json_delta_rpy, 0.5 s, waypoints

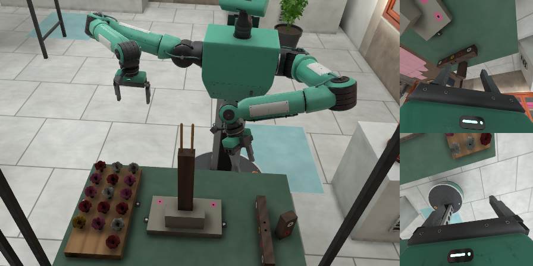R 363 -413 1100, 0 0 -100, 0 -100 0, 110. L 558 53 1002, 31 37 -87, -79 62 -2, 72. Base. Camera 1400 -43 1845, -76 -7 -65, -12 99 4

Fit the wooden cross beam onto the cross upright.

{"right": {"position": {"x": 0.3, "y": 0.1, "z": -0.1}, "rotation": {"roll": -0.1, "pitch": 0.0, "yaw": 0.0}}, "left": {"position": {"x": -12.7, "y": 52.8, "z": -1.2}, "rotation": {"roll": -1.5, "pitch": 3.2, "yaw": 7.2}}}
